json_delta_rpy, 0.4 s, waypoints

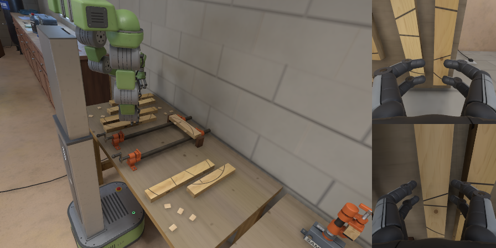R 280 163 36, 0 0 -100, 2 100 0, 68, tips 18 -42 147, 18 42 146, -18 42 146, -18 -42 146. L 513 473 119, 0 0 -100, -1 100 0, 32, tips 18 24 131, 18 -24 131, -18 -24 130, -18 24 130. Base. Camera -280 -978 807, 59 62 -52, 77 -63 13

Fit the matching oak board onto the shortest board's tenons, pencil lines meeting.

{"right": {"position": {"x": 0.0, "y": 0.6, "z": -8.6}, "rotation": {"roll": 0.1, "pitch": -0.1, "yaw": 0.0}, "thumb": {"thumb_x": 0.0, "thumb_y": 0.2, "thumb_z": 0.0}, "index": {"index_x": 0.0, "index_y": 0.3, "index_z": 0.0}, "middle": {"middle_x": 0.0, "middle_y": 0.3, "middle_z": 0.0}, "ring": {"ring_x": 0.0, "ring_y": -0.2, "ring_z": -0.2}}, "left": {"position": {"x": -0.1, "y": 0.0, "z": 0.0}, "grip": 0.25, "thumb": {"thumb_x": 0.0, "thumb_y": -0.7, "thumb_z": 0.1}, "index": {"index_x": 0.0, "index_y": 0.3, "index_z": 0.3}, "middle": {"middle_x": 0.0, "middle_y": 0.1, "middle_z": 0.1}, "ring": {"ring_x": 0.0, "ring_y": -0.1, "ring_z": 0.1}}}
